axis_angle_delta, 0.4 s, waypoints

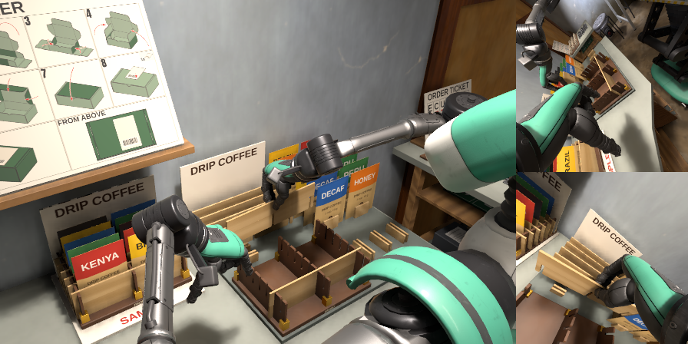R 545 46 168, 13 0 -99, 99 -1 13, 0, tips 15 40 124, 24 53 126, 7 54 125, -10 41 58, -21 40 53. L 385 283 183, 17 -1 -98, 1 100 -1, 71, tips 16 12 123, 16 -105 124, 6 -44 75, -10 -40 66, -21 -39 59. Base. Camera -143 596 784, 69 -50 -52, -58 -81 2

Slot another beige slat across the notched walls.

right position: -9.7 0.1 1.6; rotation: -0.06 1.00 0.03 0.5; thumb: 0.2 2.0 -0.8; index: -0.2 -1.0 -0.4; middle: -0.2 -0.7 -0.4; ring: 0.0 0.1 -0.2; little: 0.0 0.1 -0.2
left position: 0.0 0.2 0.0; rotation: 0.84 0.51 0.19 0.3; gripper: 7.1; thumb: 0.0 0.0 0.0; index: 0.0 -0.1 0.0; middle: 0.0 0.0 0.0; ring: 0.0 0.0 -0.1; little: 0.0 0.0 0.0
base: 0.0 0.0 0.0
